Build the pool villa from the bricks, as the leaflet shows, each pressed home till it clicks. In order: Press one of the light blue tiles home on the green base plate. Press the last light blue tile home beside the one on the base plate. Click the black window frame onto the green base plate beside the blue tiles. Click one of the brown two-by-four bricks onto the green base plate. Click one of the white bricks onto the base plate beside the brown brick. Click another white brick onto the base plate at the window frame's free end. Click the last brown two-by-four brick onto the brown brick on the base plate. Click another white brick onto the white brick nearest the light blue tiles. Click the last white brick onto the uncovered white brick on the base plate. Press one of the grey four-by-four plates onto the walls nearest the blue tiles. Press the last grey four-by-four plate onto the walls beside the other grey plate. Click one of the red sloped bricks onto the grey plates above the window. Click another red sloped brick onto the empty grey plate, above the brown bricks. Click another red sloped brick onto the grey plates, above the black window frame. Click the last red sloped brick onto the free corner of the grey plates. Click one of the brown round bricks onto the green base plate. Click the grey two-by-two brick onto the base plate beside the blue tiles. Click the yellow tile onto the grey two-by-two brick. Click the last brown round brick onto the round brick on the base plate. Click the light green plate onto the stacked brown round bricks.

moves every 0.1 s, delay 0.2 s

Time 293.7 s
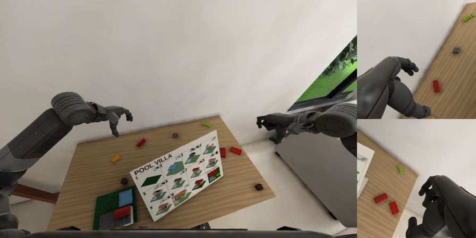C547 R592607323499600500474499597032t515514608i515580610m506543574r490540566l479539559e634577233 L438607334500600500473500404080t515501624i524405625m506406625r490460566l479461560e375589263 E500547

L497547521500507500500
L497547520500507500500
L497547520501506500500
L497547520501506500500
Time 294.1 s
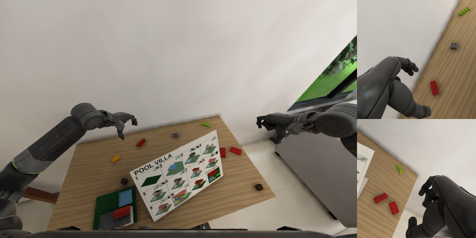C547 R592607323499600500474499597032t515514608i515580610m506543574r490540566l479539559e634577233 L437624341500600500465499406080t515501624i524405625m506406625r490460566l479461560e378595262 E500547

L497547520501507500500
L498547521500507499500
L498546520500506499500
L497543519501506500500
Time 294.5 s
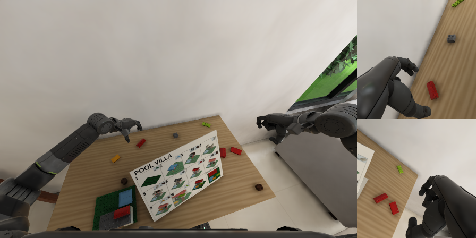C547 R592607323499600500474499597032t515514608i515580610m506543574r490540566l479539559e634577233 L436644349500600500456500410080t515501624i524405625m506406625r490460566l479461560e383601263 E500547

L497538515501505501500
L498531511501503500500
L499522506501502500500
L499514503
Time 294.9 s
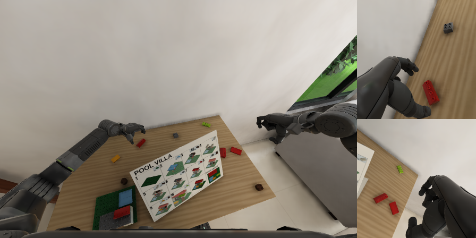C547 R592607323499600500474500597032t515514608i515580610m506543574r490540566l479539559e634577233 L435663357500600500448500415080t515501624i524405625m506406625r490460566l479461560e390607267 E500547

L500507501
hold
hold
hold
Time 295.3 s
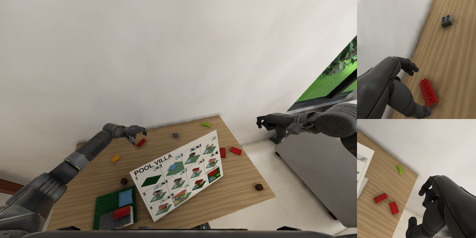C547 R592607323499600500474500597032t515514608i515580610m506543574r490540566l479539559e634577233 L435670359500600500447500415080t515501624i524405625m506406625r490460566l479461560e393609268 E500547

hold
hold
L499499499
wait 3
L499509501
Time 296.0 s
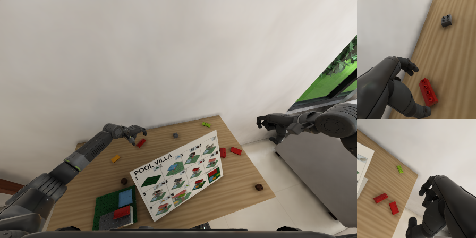C547 R592607323499600500474500597032t515514608i515580610m506543574r490540566l479539559e634577233 L435670359500600500447500415080t515501624i524405625m506406625r490460566l479461560e393609268 E500547

L499519501
L500521500499500499500
L500516500
L500512500500500500500
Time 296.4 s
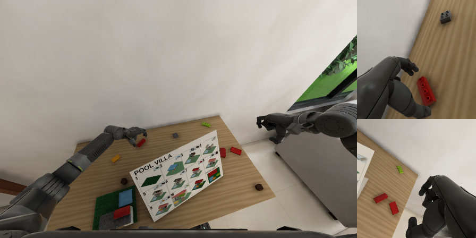C547 R592607323499600500474500597032t515514608i515580610m506543574r490540566l479539559e634577233 L434675359500600500447500415080t515501624i524405625m506406625r490460566l479461560e394610268 E500547

L500508499
L500504499
hold
hold
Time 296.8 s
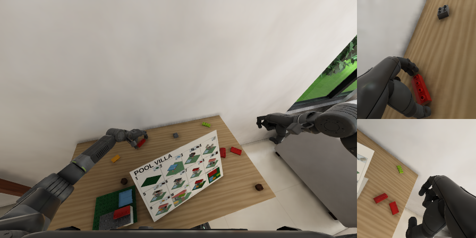C547 R592607323499600500474500597032t515514608i515580610m506543574r490540566l479539559e634577233 L435680359500600500447500415080t515501624i524405625m506406625r490460566l479461560e396612269 E500547

hold
Lt500494500i499507500m500505500
hold
Lt500494500i500507500m500505500
Lt500495500i500506500m500505500
Lt500495500i500506500m500505500
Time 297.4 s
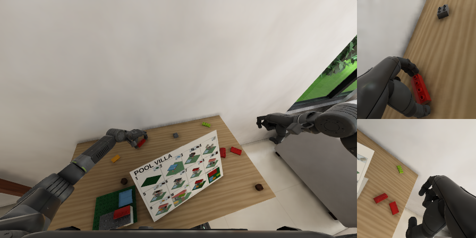C547 R592607323499600500474500597032t515514608i515580610m506543574r490540566l479539559e634577233 L435680359500600500447500415072t515497624i523411625m506409625r490460566l479461560e397612269 E500547

Lt500495500i500506500m500505500
Lt500499500i500501500m500505500
Lm500505500
Lt500498500i500501500m500501500
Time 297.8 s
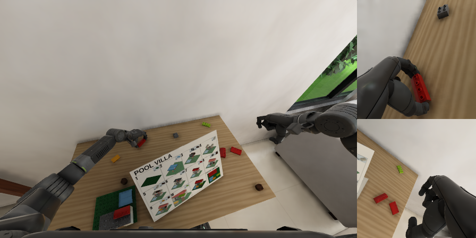C547 R592607323499600500474500597032t515514608i515580610m506543574r490540566l479539559e634577233 L435680359500600500447500415062t515492624i524416625m506415625r490460566l479461560e396612269 E500547

Lt500489500i500505500m500503499r500500498l500499499
Lt501481499i499509500m500506499r500500497l501500497
Lt501477498i499511500m500509498
Lm500510498r500500497l501499497
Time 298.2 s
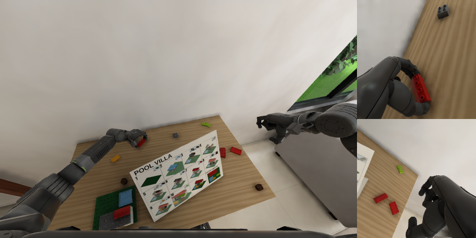C547 R592607323499600500474500597032t515514608i515580610m506543574r490540566l479539559e634577233 L435680359500600500447500415061t515492624i524417625m506417625r490460566l478461560e396612269 E500547

Li499512499m500511498r500500497l501500497
Lr500500497
L499500500r500500497l500500498
hold
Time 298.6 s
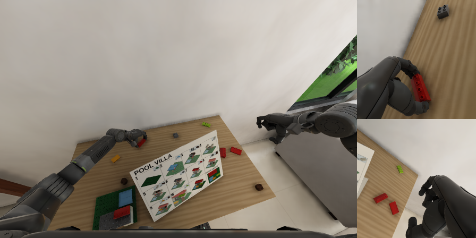C547 R592607323499600500474500597032t515514608i515580610m506543574r490540566l479539559e634577233 L435680359500600500447500415058t515491624i524417626m507417625r490460562l479460556e396612269 E500547

L499494500r500499497l500500498
L500485500
L499477500t502478497m499510498l500499498
L499475500r499499498
